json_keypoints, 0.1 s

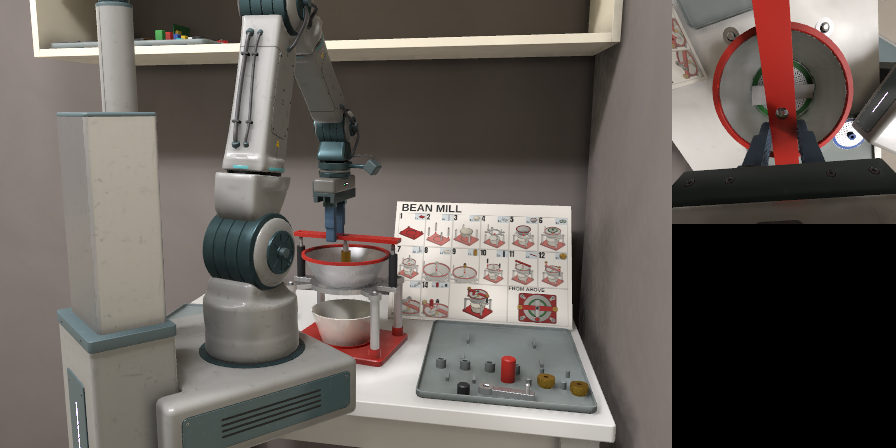R 375 212 240, 0 0 -100, -87 -50 0, 29. Base. Camera -402 -861 495, 58 80 -17, 81 -59 0
{"arm": {"points": [375.1, 212.0, 360.1, 396.3, 224.7, 240.1, 353.6, 200.1, 240.1]}, "base": [0.0, 0.0, 0.000]}

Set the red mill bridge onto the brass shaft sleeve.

{"arm": {"points": [375.1, 212.3, 354.0, 383.7, 217.6, 234.0, 366.3, 207.5, 234.0]}, "base": [0.1, 0.1, 0.000]}
